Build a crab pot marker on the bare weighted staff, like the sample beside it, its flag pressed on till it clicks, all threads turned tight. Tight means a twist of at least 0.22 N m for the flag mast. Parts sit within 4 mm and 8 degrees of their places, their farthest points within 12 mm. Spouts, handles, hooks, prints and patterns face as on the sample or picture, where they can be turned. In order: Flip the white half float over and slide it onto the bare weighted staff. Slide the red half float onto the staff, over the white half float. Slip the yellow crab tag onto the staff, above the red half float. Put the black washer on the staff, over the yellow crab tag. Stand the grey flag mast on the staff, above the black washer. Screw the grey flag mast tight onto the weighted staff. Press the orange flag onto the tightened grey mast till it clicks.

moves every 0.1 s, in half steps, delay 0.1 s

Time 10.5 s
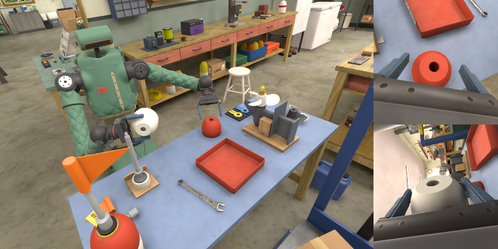C535 R445628433600493506507600500107e321724480 L523666498509571430401500488110e517682649

R484466486536500501500
R484466486537500503500
R486466485537500503500
R486466485539500502500e531488500
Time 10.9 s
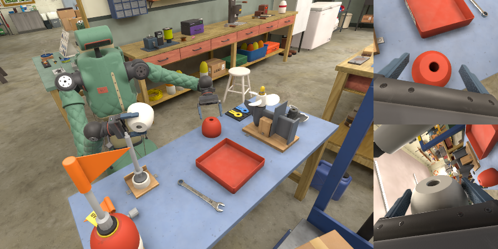C535 R442621429600493505505596528107e325721478 L523666498509571430401500488110e517682649

R486468485538502500500
R487468482536502501500
R487468482536502501500
R487468482537502503500
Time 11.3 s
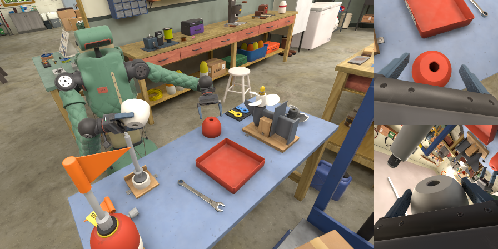C535 R439615426600494503504584554107e330719477 L523666498509571430401500488110e517682649

R488468481539504502500
R489468479538504500500
R490470480536504501500
R489470479538506500500
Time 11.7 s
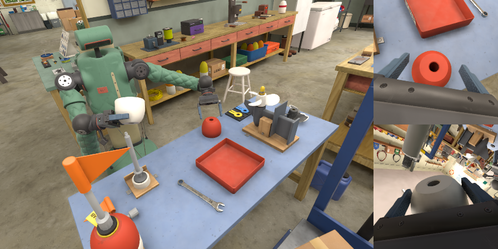C535 R437608421600495498505562578107e337714475 L523666498509571430401500488110e517682649

R490472476538506500500
R491474475538504500500
R492476472538506500500e533480500
R492480472537506498500
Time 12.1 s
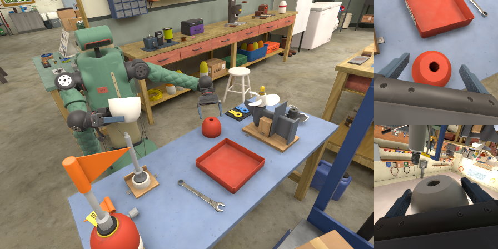C535 R436603416600496494507541591107e341711474 L523666498509571430401500488110e517682649

R494488471536506497500
R494498471534506498500
R495510473529506498500
R496518479525504498500
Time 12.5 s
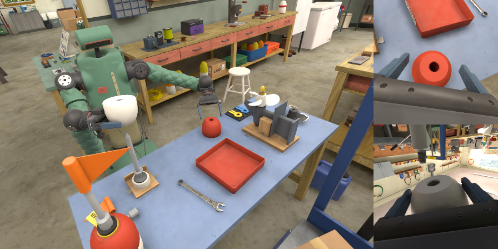C535 R435602409599497489512515598107e346708475 L523666498509571430401500488110e517682649

R497520488516504499500
R497514495509502499500
R497506499
hold
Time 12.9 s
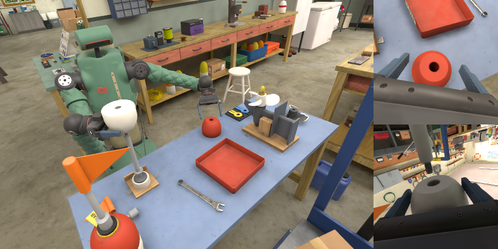C535 R435606406599499486514501599107e348709478 L523666498509571430401500488110e517682649

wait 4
L496494500
L494492501
hold
hold
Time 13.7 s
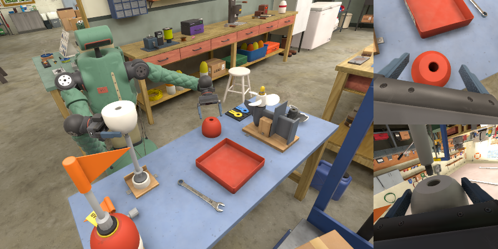C535 R435607406599499486514501599107e348710478 L523666498509571430401500488110e517682649

hold
R497504502 L499504498
R497510499 L500514493
R497520499502500499500 L500528486
R497526499 L503538482
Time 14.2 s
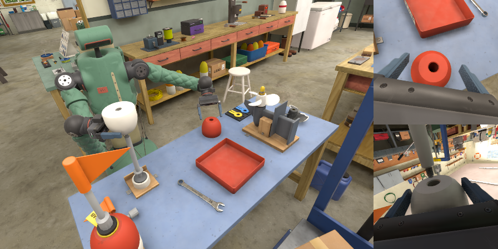C535 R435608406599499486514501599107e347711479 L523667497509571430401500488110e517683649

R497528499 L503540482
R498526501 L503536482
R497532502 L500528486
R497542502 L498522489
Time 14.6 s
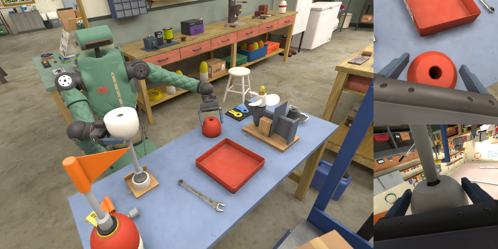C535 R435614405599498486514500599107e346714482 L524676493509571430401500488110e516686647

R497558502 L499512494
R498572501 L498506497500500500494
R497578499
R497582502e487538543
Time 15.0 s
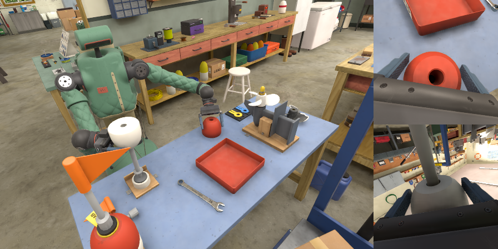C535 R435627406599498486514500599107e343722488 L524680491509571430401500488108e515688646

R497582502 L498496501500500500494
R498582501
R498584501
R498582501
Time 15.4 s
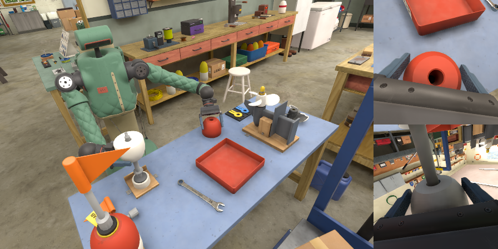C535 R435646406599498486514500599107e339730498 L524680491509571430401500488107e515688646

R498572501
R498556501
R498536501501500502500
R497516502
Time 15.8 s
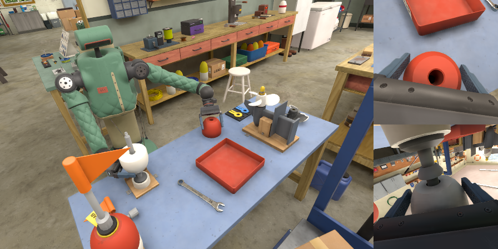C535 R435662406599498486514500599107e334736505 L524680491509571430401500488107e515688646

R497504502
R498498501
hold
hold
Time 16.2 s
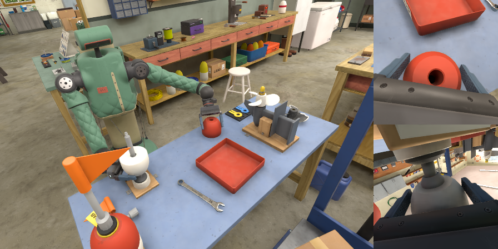C535 R435665406599499486514500599107e334737506 L524680491509571430401500488107e515688646

R498496501500500500510
hold
R496496500
R488496503 L498488501
R479498504 L496476500
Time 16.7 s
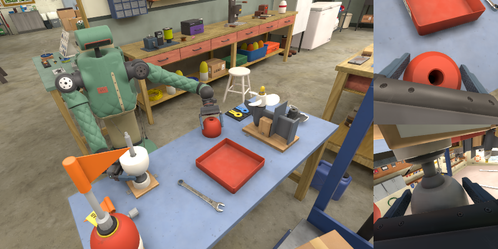C535 R434665406599499486514500599110e334737506 L524680491509571430401500488107e515688646

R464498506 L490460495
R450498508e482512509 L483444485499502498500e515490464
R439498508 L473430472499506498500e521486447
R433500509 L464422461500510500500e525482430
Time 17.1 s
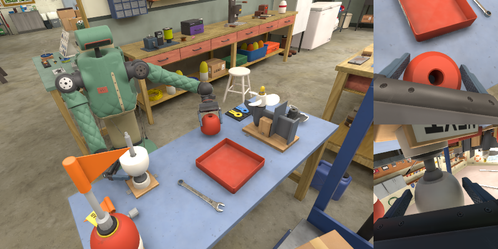C535 R424665407599499486514500599110e328740507 L521669487507571430401500490107e519685639

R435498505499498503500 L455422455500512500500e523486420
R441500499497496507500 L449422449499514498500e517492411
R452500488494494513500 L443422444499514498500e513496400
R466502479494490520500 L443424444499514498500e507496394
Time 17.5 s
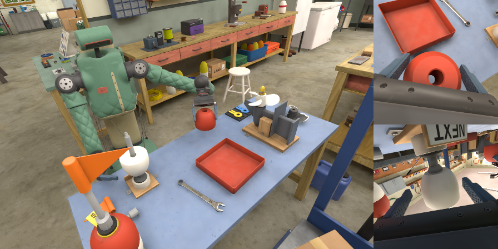C535 R413666407599503487513502599110e322742506 L512655478502571429400501498107e522682625

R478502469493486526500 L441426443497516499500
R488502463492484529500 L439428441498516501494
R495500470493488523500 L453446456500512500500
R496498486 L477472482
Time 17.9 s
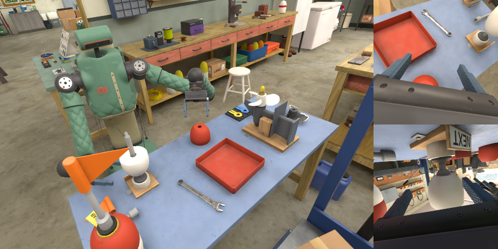C535 R409667400598521497502508600110e312735491 L500640465494570429400501509101e524679603

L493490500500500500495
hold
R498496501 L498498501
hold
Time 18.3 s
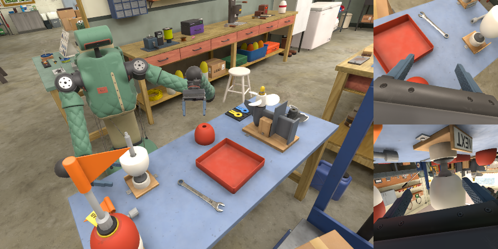C535 R409667399597523497500509600110e311733488 L498639464494570429401501510091e524678598

L498498504
L501500509
L506508517500498500500
L512518526502492499500
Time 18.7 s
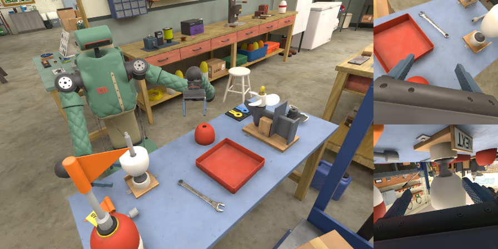C535 R409667399597523497501509600110e311733487 L499639465494571429400501510091e524678599

L519526533502486499500
L523538540502480499500
L525544543502476499520
L527546542502470499500
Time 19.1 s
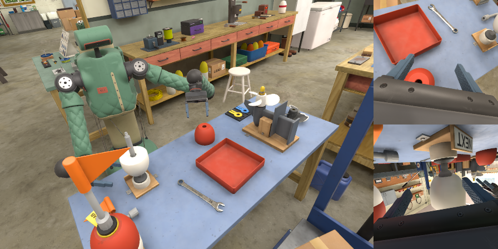C535 R409667399597523497500509600110e311733487 L503647472503571430400502498091e524679609

L524548539500468500500
L523548533498468501500e486524542
L520548525498472501500
L516544518498478501500
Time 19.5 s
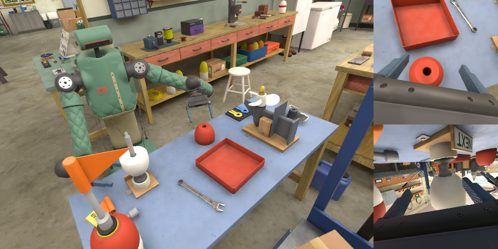C535 R409667399597523497501509600110e311733488 L509658480518571432403501475110e523681622

L512536511500484500500
L506522506500492500500
L501512502500496500500
L500502500
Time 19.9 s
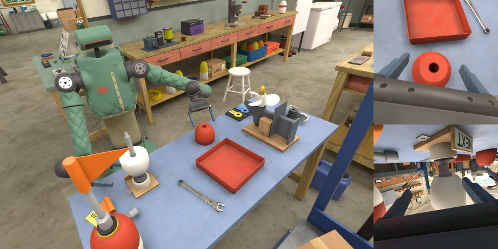C535 R409667399597523497500509600110e311733488 L512666482524571434406500465110e521684627

hold
hold
L499504498
L500512496
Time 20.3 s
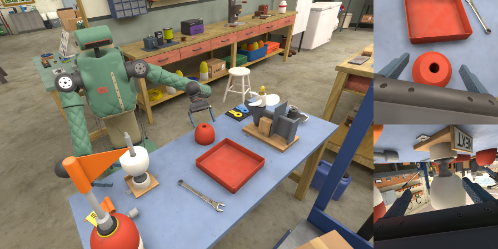C535 R409667399597523497501509600110e311733488 L512666482525571434406500465110e521684627

L500526488
L504538483
L505540482
L503534486
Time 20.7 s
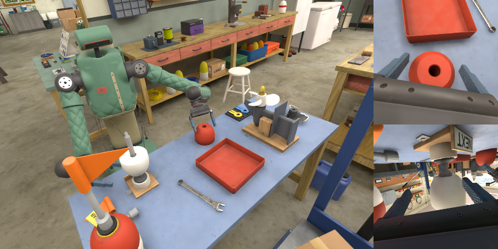C535 R409667399597523497501509600110e311733488 L513673478525571434406500465110e519687627

L500526488
L501518490
L501512494
L501506497
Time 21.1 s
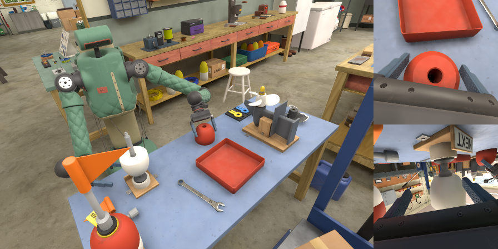C535 R409667399597523497501509600110e311733488 L514679476525571434406500465110e517691626

hold
hold
L498496501499500498494
hold
hold
